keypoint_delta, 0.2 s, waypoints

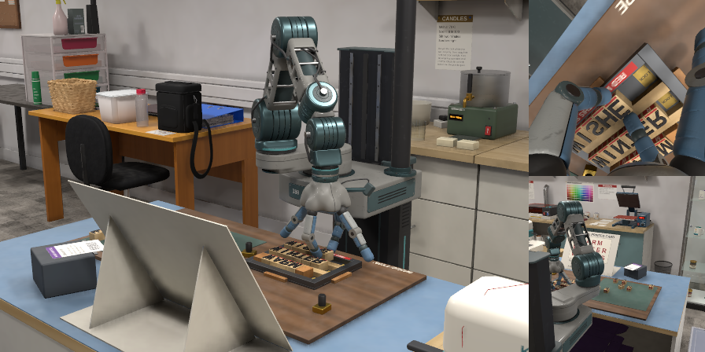R 131 538 1499, 1 100 0, -68 0 -73, 29, tips 0 -23 158, 116 0 145, 0 25 158, -119 0 143. Base. Camera 585, 0 24 97, 100 1 0

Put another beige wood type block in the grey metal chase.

R500500500502501503496501497t500498500i500500499m500502500r499500500 B500500500
